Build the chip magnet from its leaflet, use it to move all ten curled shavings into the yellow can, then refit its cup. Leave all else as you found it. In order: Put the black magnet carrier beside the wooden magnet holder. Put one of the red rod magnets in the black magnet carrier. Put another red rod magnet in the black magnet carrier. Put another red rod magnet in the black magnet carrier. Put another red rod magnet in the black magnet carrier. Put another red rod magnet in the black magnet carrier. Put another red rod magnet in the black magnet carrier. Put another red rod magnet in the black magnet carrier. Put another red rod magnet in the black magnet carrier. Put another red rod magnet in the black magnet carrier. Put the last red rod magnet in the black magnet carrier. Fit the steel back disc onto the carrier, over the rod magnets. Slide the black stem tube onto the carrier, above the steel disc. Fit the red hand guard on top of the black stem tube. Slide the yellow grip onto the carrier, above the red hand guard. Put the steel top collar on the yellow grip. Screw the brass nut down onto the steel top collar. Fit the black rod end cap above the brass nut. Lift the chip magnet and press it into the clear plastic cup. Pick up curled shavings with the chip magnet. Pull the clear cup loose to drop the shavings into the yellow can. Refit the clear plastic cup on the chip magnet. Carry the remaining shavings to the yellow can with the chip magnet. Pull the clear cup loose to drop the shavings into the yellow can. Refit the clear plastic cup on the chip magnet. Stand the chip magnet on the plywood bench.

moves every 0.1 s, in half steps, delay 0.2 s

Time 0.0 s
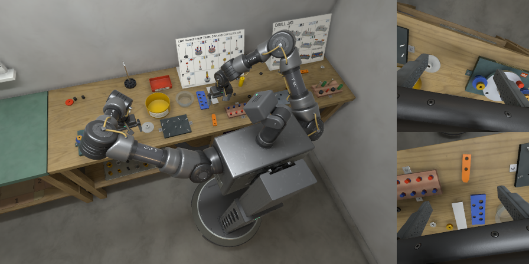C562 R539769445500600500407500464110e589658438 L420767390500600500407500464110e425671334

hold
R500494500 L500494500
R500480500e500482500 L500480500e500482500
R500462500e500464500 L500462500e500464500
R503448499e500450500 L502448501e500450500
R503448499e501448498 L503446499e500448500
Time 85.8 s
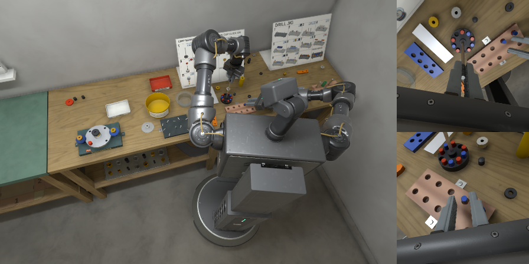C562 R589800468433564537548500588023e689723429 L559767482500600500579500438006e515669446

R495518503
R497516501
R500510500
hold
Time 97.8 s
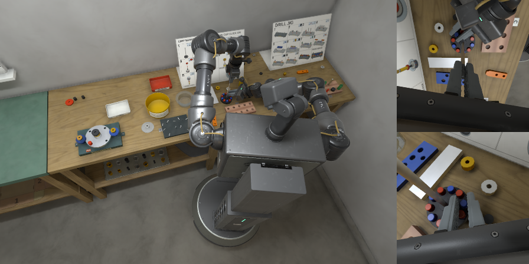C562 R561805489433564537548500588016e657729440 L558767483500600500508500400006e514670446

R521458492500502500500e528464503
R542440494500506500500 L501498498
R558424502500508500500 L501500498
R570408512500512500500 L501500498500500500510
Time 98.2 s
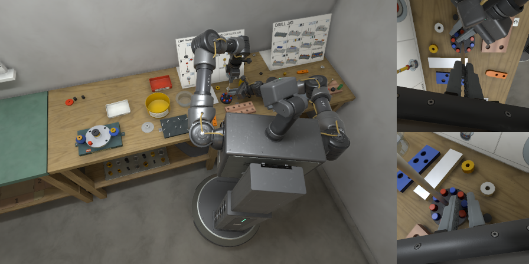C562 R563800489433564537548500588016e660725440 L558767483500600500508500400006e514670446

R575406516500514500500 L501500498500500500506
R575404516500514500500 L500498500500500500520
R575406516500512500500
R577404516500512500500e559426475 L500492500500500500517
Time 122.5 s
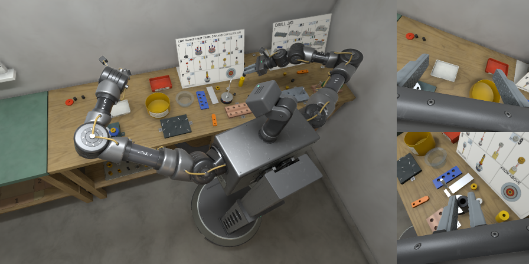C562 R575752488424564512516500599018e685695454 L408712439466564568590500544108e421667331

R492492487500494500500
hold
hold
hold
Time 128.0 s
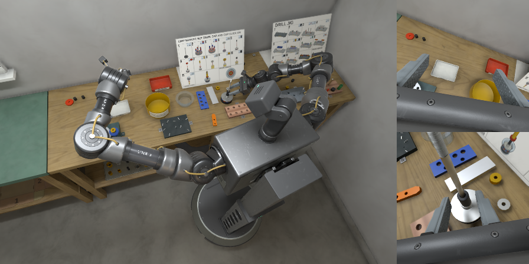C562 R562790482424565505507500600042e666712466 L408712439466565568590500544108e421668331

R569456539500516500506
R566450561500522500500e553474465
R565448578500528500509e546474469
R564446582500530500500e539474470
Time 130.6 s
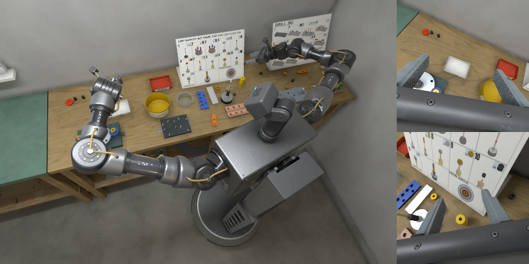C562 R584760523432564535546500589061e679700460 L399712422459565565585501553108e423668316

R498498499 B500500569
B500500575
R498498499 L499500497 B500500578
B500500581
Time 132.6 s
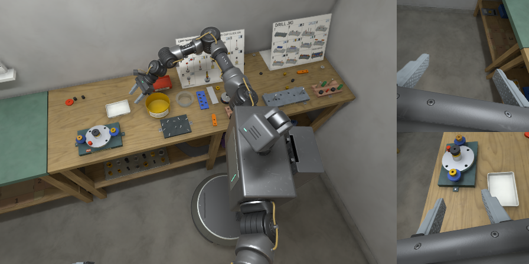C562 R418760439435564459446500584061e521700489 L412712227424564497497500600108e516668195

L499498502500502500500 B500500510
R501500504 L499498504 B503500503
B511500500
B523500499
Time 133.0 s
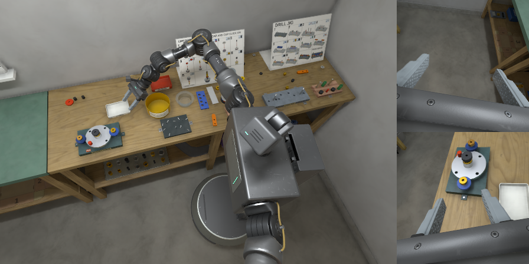C562 R413760429438564455442500581061e512700486 L419712218424564493491500600108e524668192

B535500499
B545500499
B554500500
B561500500
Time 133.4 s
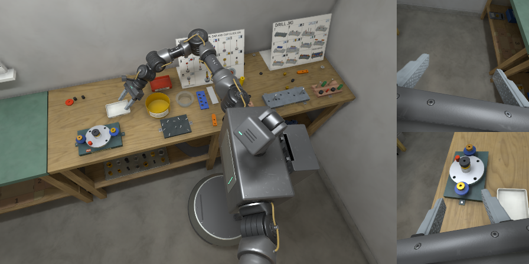C562 R406759429438564455442500581061e504700485 L411711218424564493492500600108e516668191

B566500500
B569500500
B569500500
L498502499 B568500500
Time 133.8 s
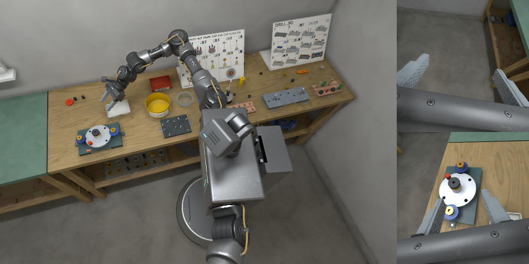C562 R381760427438564455442500581061e480700483 L386712216424564493492500600108e491668189

R503498499 B565500500
B559500501
B551500500
B543500500
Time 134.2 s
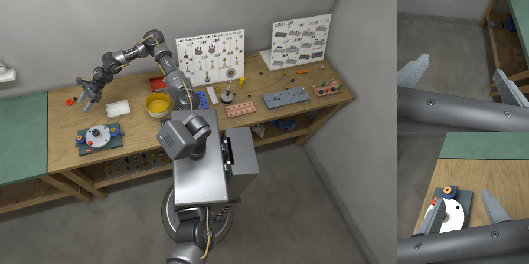C562 R352760425438564455442500581061e451700481 L357713214424565493492500600108e463668187

B533500500
B522500500
hold
hold
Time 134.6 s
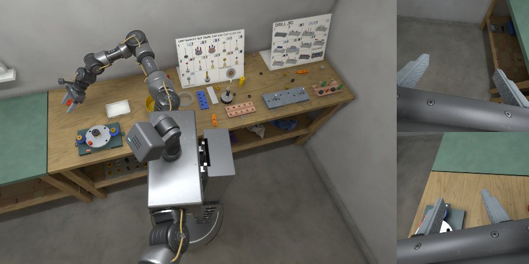C562 R333760423438564455442500581061e433700479 L338713212424565493492500600108e445668185

hold
hold
hold
hold
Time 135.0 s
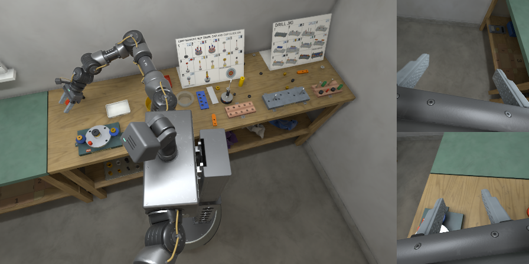C562 R332760423438564455442500581061e431700479 L337712212424564493492500600108e442668185

R491516516500506500500
R485530535500512500505
R475550557500518500500
R465562569500522500509
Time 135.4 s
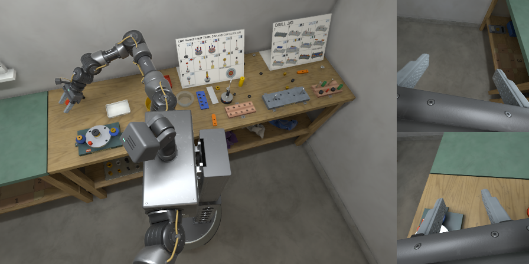C562 R331760424438564456442500582061e431701479 L336713212424565493492500600108e442668185

R460572578500524500500
R460572579500526500504
R462572580500526500500
R464572581502526501504
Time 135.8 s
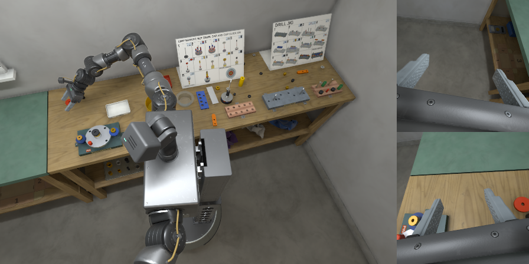C562 R325771436432564464454501589070e428704478 L337712212424564493492500600108e442668185

R464572581502526501500
R461572582500528500504
R462572580500526500500e459538472
R463568576500526500500e460538468
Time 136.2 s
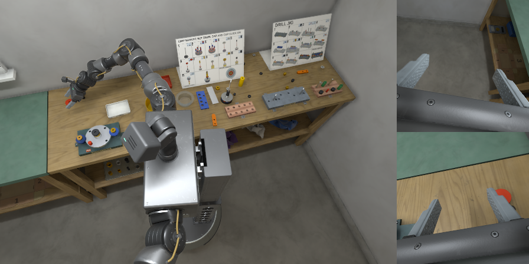C562 R318785451428565476469500595078e423710475 L337712212424564493492500600108e442668185

R470558566502522501500e464538469
R475546551501518503500
R486526529
R494510511500504500503
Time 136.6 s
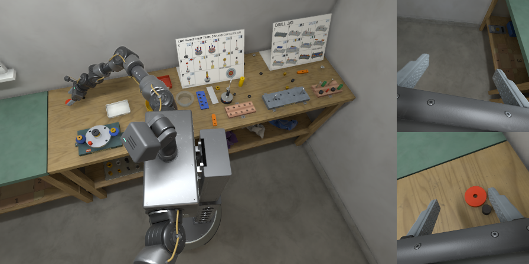C562 R311798466425565488485501599082e416718470 L337712212424564493492500600108e442668185

hold
hold
hold
hold
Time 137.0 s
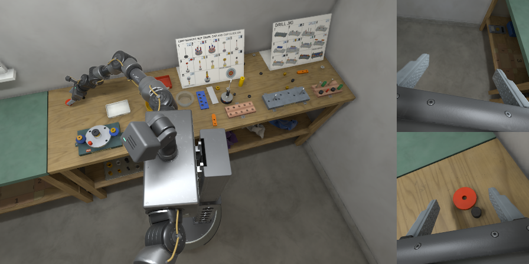C562 R309802469424564491489500599085e414721468 L337712212424565493492500600108e442668185

hold
R490510499500494500492
R478518497500486500485
R470526495500480500500
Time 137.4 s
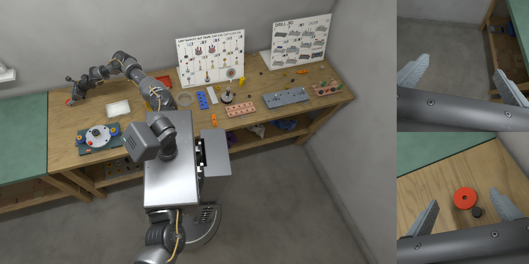C562 R309802469424565491489500599085e414721468 L337712212424565493492500600108e442668185

R472524495499480502485
R482524496
R492522498502494501495
R498520499
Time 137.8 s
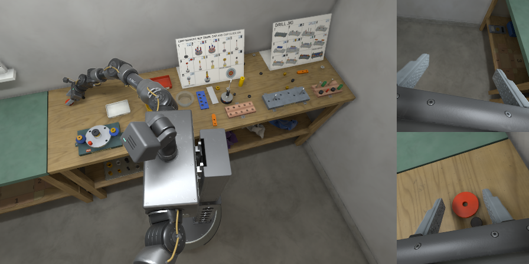C562 R304806468426564482477501597064e408727461 L337712212424565493492500600108e442668185

R500518500
R500512500
hold
hold
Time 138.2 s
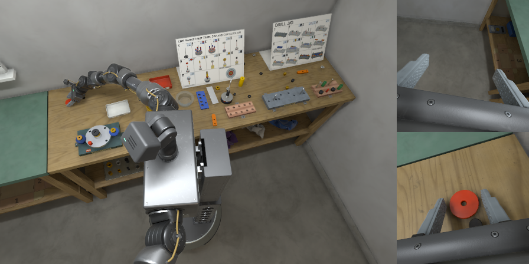C562 R303810468426564481475500597059e406732457 L337712212424564493492500600108e442668185

R500500500500500500460
R500500500500500500460
R500500500500500500460
R500500500500500500460
R500500500500500500490
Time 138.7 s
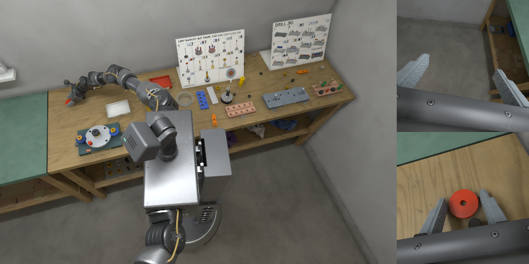C562 R303810468426564482476500597049e406733457 L337712212424564493492500600108e442668185

R500500500500500500490
R500500500500500500490
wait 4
R500474500
R501450498
R502432492
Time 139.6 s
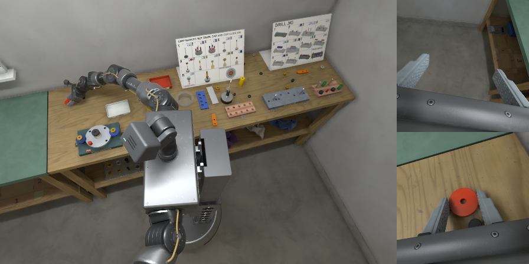C562 R303810468426564482476500597047e406733457 L337712212424564493492500600108e442668185

R507434479498496499500
R514432450498490499500
R521430421500486500500
R526428401500482500500
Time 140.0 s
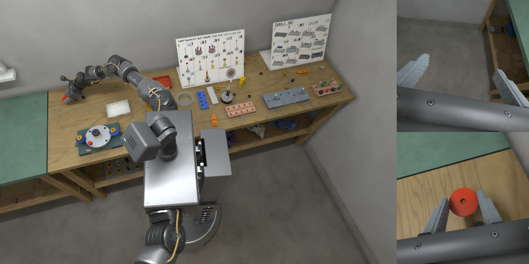C562 R304798466426564481475500597047e408723463 L337712212424564493492500600108e442668185

R529428396500482500500
R527428395498482499500e515448518
R527430395500482500500
R527430397500480500500
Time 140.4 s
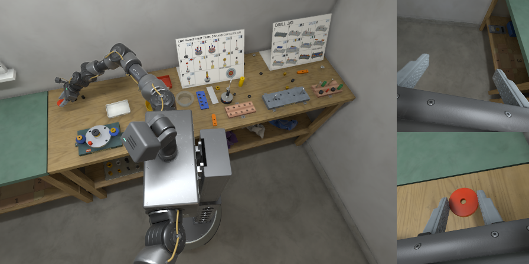C562 R309785448428564473464500593047e414711469 L337712212424564493492500600108e442668185

R527432397500480500500
R527430397498482499500
R527430395498482499500
R529430396501482498500
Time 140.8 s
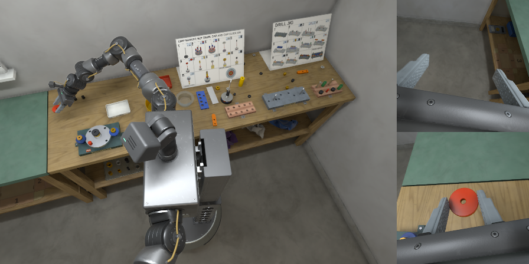C562 R314772428432564464453499588047e416703471 L337712212424564493492500600108e442668185

R527430397500482500500e487460487
R527428395500482500500
R527432402500482500500
R523442415500484500500
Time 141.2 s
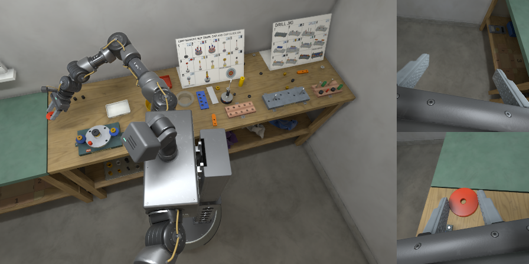C562 R319758408436564457444500583047e415697470 L337712212424564493492500600108e442668185

R519456435499488497500
R510474461
R505490485500498500500
hold
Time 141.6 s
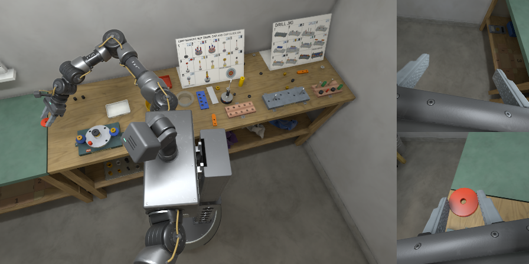C562 R323748393441564451436500577047e412691467 L337712212424565493492500600108e442668185

hold
hold
B500500495
B500500483
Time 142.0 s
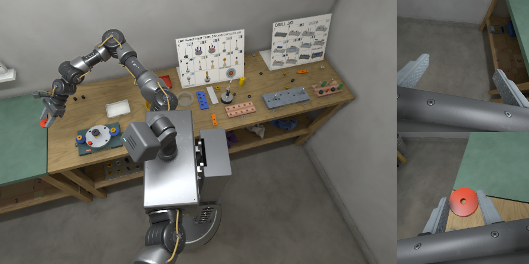C562 R324747392441564451436500577047e411690466 L337712212424564493492500600108e442668185

B500500470
R500500506 L498498506 B500500467
B500500480
R500500500 L502498501 B497500494
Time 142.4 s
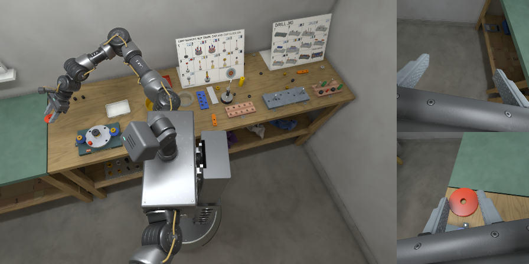C562 R327747401438564455440500580047e417690469 L330713220424564498497500600108e436668187

B491500501
B483500502
B475500501
L507494504 B467500500
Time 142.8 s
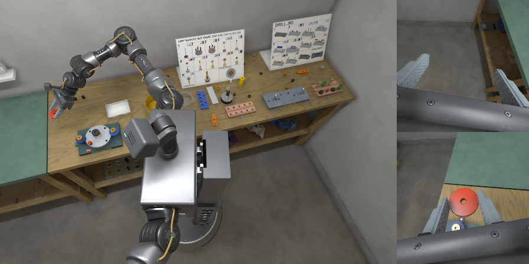C562 R331748405438564456442500582047e424690472 L329713225424565499500500600108e432668189

B460500500
B454500500
B448500500
R503496497 B443500500
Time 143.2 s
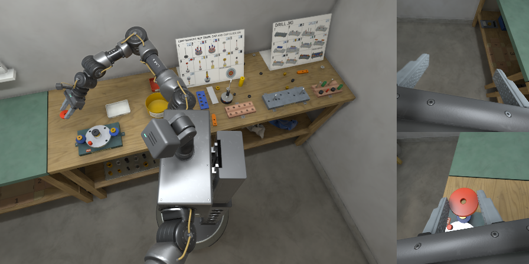C562 R345748406438564456442500581047e436690472 L344712225424565499499501600108e445668189

B438500500
B433500500
B430500500
B428500500
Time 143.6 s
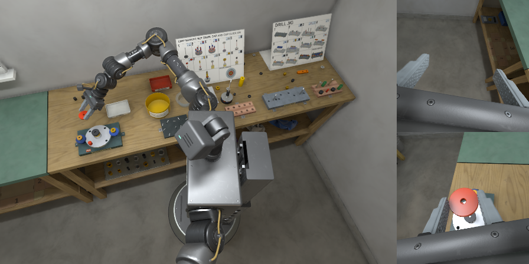C562 R370748405438564456442500581047e460690472 L369713224424565499499500600108e469668189

B425500500
B425500500
B424500500
B427500500
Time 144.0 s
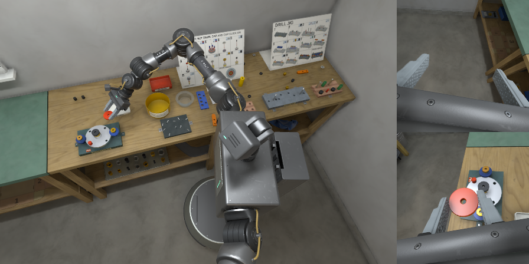C562 R400747406437564456442500581047e489690472 L399712225424565499499500600108e498668190

B428500500
B431500500
B433500500
B438500500
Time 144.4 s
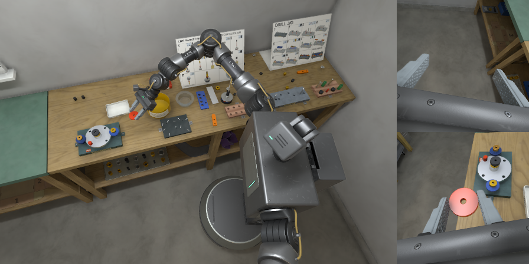C562 R431747406437564456442500581047e520690472 L430712225424564499499500600108e529668190

B442500500
B448500500
B454500500
B461500500
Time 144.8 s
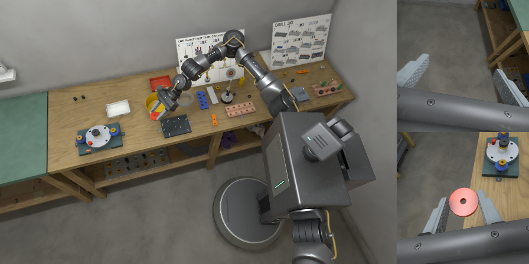C562 R457747406437564456442500581047e547690473 L456712225423564499499500600108e556668190

B467500500
B475500500
B483500500
B491500500
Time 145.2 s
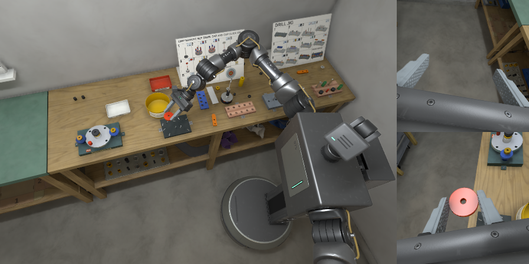C562 R472747406437564456442500581047e564690473 L472712225423564499499500600108e573668190

B497500497
B500500489
B501500477
R501500504 L499498504 B500500465
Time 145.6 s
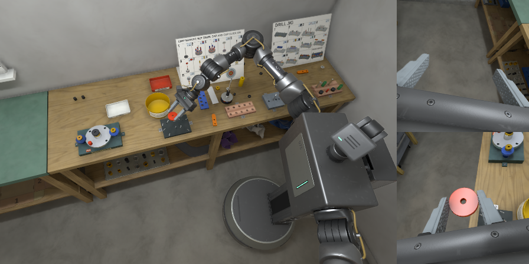C562 R476747407437564456442500582047e569690473 L474712226424564500500500600108e578668190

B500500454
R504500506 L502498507 B500500444
R503500503 L501500504 B500500435
R501500503 L499500504 B500500429
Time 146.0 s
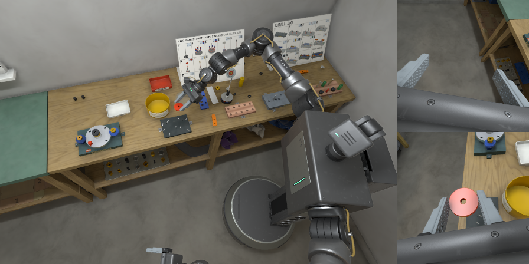C562 R485747424433564463452500588047e582690479 L464712244424564508511500599108e565668196

B500500424
B500500419
L501498503 B500500418
B500500419
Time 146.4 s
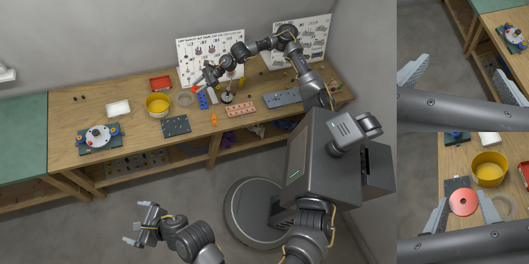C562 R508747455427564478471500596047e613690487 L449712283427565524531500595108e539667214

B500500422
B500500425
B500500432
L501500496 B500500440
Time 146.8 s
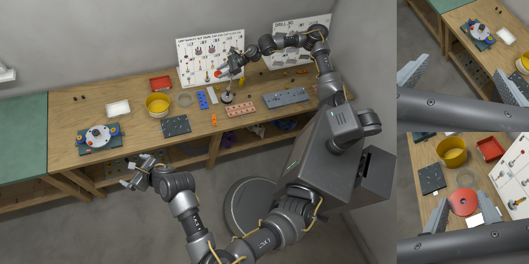C562 R541747482423564496494500600047e651690489 L444712329435565540553500585108e515667241

B500500449
L499500496 B500500459
R497498497 B500500471
L499500496 B500500484
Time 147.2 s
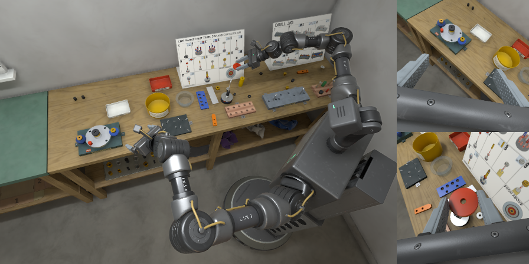C562 R568747496424564508511500599047e679690484 L446712362442565550566500575108e501667265

R495498496 L498500493
hold
hold
R500500500
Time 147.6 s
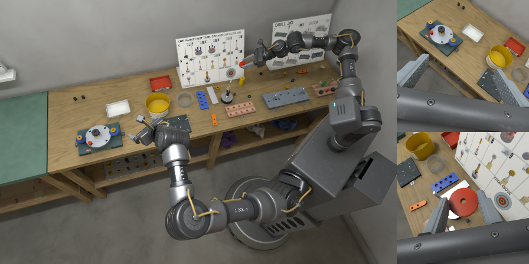C562 R574747499424564512515500599047e688690482 L448712369445565553569500572108e497668272

hold
hold
hold
hold
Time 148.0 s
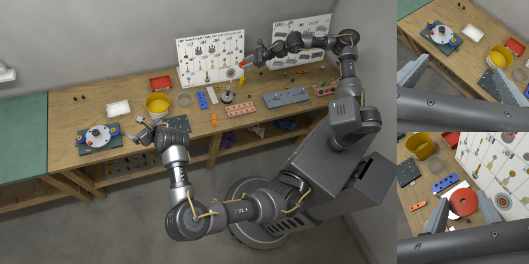C562 R574747499424564512515500599047e687690482 L448712369445564553569500572108e497668272

R492514466
R484528432
R479538407
R481536410
R488524439
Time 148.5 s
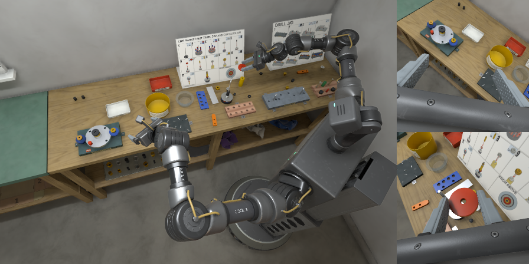C562 R572750493424564512515500599047e686691482 L448712369444564553569500572108e497668272

hold
hold
hold
hold
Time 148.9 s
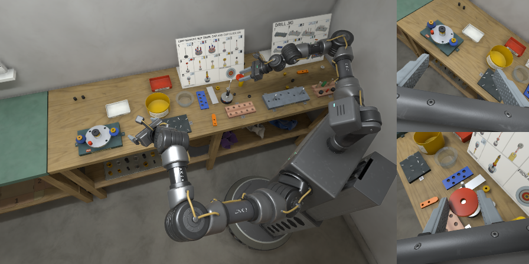C562 R570755480424564512515500599047e682693483 L447712368445565553569500572108e497668272

hold
R476500503500502500500
R454502506
R438502510e436490503
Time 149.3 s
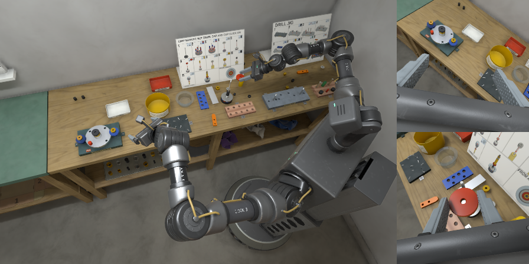C562 R570755481424564511515500599047e682693483 L448712369445564553569500572108e497668272

R443504509
R462502507
R485506501
R499506502
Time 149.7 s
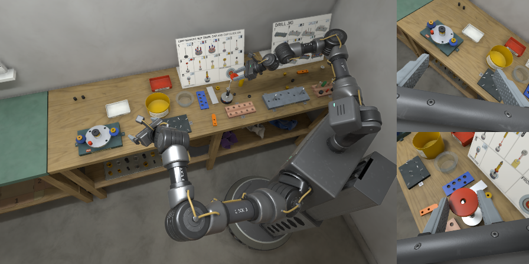C562 R560755482424564512516500599047e672692483 L448712369445565553569500572108e497668272

R502508501
R502508501
R500508500
R501510498
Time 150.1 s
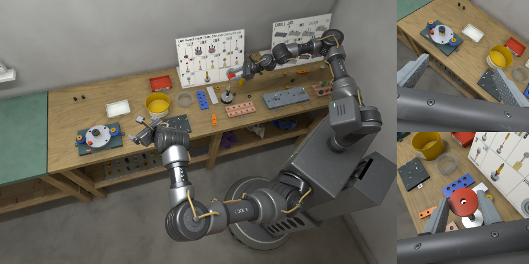C562 R558756483424564512516500599047e670692483 L448712369444564553569500572108e497668272

R501510498
hold
hold
hold
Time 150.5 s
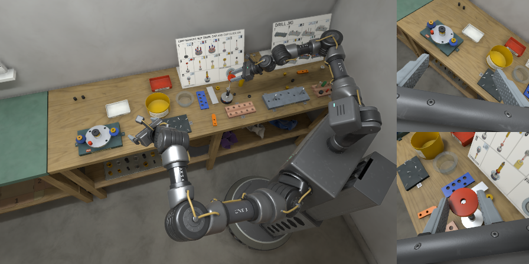C562 R558758483424564512516500599047e670694484 L448712369445564553569500572108e497668272

R500524500
R500548500
R502568501
R499568502
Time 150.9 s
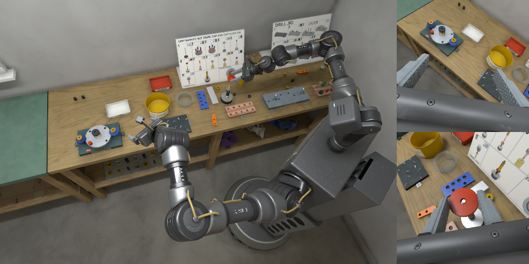C562 R558761483424564512516500599047e670694484 L448712368445564553569500572108e497668272

R500568500
R500566500e487534502
R501566498
R501564498
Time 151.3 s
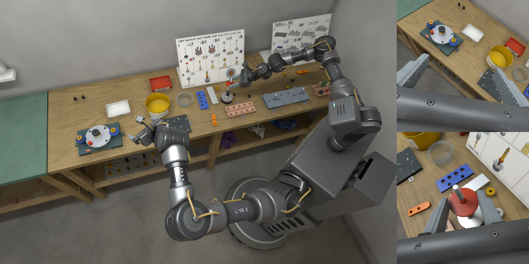C562 R558774483424564512516500599047e668703484 L448712369445565553569500572108e497668272

R502550501
R502534501
R500520500
R501514498
